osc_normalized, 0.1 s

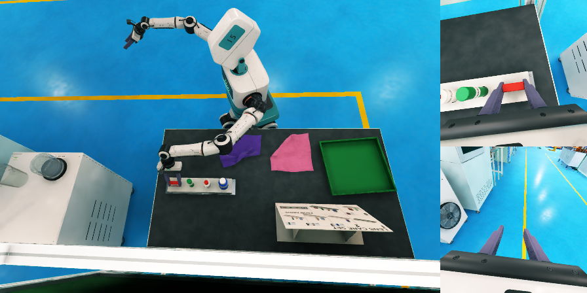R 702 -664 185, 75 -26 -61, -32 -95 0, 55. L 624 434 65, 14 38 -91, 94 -34 0, 52. Base. Camera 383 887 1375, -6 -41 -91, -95 31 -8

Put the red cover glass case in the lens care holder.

[-0.009, 0.024, -0.006, -0.002, 0.006, 0.021, 0.13, 0.000, 0.000, 0.002, 0.000, 0.000, 0.000, 0.24, 0.000, 0.000, 0.000]
